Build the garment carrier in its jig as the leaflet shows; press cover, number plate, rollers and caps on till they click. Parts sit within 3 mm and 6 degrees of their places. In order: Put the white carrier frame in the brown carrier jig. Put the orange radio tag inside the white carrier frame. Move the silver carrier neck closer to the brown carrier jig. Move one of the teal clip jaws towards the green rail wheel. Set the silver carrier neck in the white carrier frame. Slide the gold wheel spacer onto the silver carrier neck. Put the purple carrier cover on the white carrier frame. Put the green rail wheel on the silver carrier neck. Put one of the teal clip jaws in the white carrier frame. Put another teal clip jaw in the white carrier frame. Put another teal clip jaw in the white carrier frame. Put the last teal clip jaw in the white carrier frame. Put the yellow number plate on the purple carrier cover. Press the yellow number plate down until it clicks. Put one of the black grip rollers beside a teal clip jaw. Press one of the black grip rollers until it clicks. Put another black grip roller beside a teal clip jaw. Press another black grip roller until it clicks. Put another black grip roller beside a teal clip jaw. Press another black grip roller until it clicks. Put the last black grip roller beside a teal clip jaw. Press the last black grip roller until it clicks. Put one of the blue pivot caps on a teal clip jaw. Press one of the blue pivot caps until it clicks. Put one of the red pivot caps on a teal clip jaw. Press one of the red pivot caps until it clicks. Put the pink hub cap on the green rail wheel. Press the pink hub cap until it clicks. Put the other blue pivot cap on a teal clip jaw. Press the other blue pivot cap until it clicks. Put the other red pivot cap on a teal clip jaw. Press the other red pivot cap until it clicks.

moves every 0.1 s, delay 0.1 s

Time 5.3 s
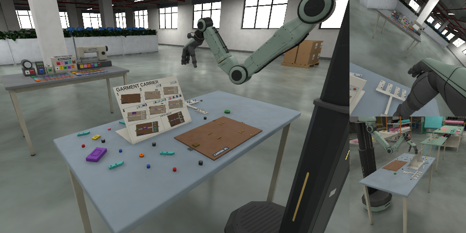C524 R522557588500600500452500587115t519487648i527625649m505626650r484626645e587561526

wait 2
Ri501500500m501500500r500488501
Ri502500500m502500500r500451492
Ri503500500m502500500r502430465
Rm502500500r503439437
Rr504471444
hold
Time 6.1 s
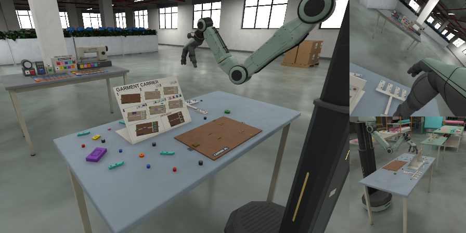C524 R522557588500600500452500587115t519487648i530625649m507626650r485555612e587561526

Rr500500491
Ri500499500
R501506502500495500500t500504501i500494501m500496500
R501516504500486500500t500507501i500491501m500493500
R503528508500476500500t500510501i500489500m500490500
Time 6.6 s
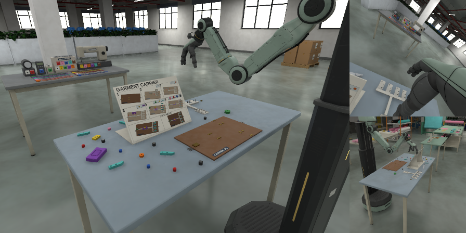C524 R522558589500600500449500586115t519488648i530623650m508625650r487548580e588561526

R504537511499467500500t500510500i500489500m500489500
R504540512499463500500t500510500i500490500m500489500
R504536512499463500500t500511500i500490500m500489500
R504532511500464500500t500511500i500489500m500489500
R503528511500464500500t500511500i500489500m500489500
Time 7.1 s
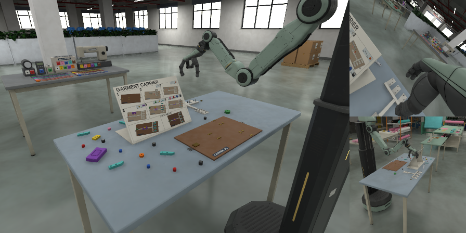C524 R524576594502600499409502542084t520503649i530605650m508608650r487548580e599565531

R503525511500465500500t500511500i501489500m500489500
R504518511500466500500t500510500i500489500m500489500
R504513511500467500500t500510500i500489500m500489500
R503510510500471500500t500509500i500489500m500489500
R502510507500475500500t500509500i500495500m500489500
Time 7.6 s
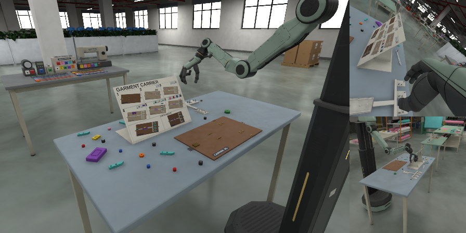C524 R526588600503600501403503476051t520520649i530588650m508591650r487548580e598555543

R502510506500477500500t500510500i500496500m500495500
R502514506500480500500t500502499i500497499m500498499
R502522505500485500500t501517496i499489498m500491497r500500497
R502523503501490499500t500501500i500499500m500498500r500500499
R501512501t500504500i500499500m500499500
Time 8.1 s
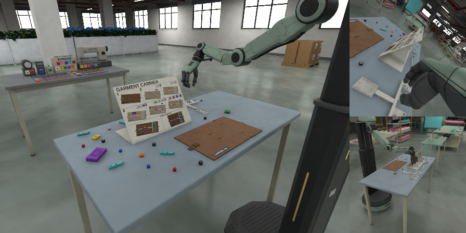C524 R527597603502600502421503439029t520531648i530578649m508580649r487548580e594541553

R500502500t499495502i501505501m500504502r500500501
Rr500500501
hold
R500502500t500499500
R500508500e500507500
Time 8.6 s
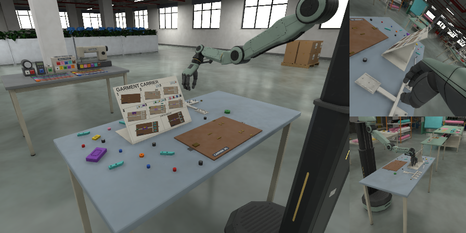C524 R527600604503600503423504436028t519532649i531580650m508580650r487548580e593539554

R500515500e500515501
R500521500e500520501
R500524500e500520501
R500523500e500519501
R500519500e500518501
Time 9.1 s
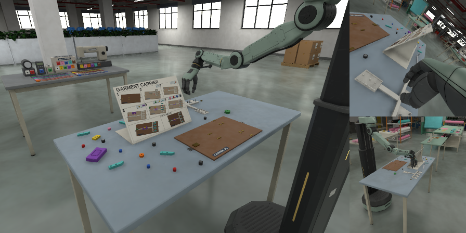C524 R527609604503600503423504436029t519532649i531580650m508580650r487548580e593547554

R500517500e500518501
R500518500e500519501
R500518500e500520500
R500515500e501520500
R500509500e501516500
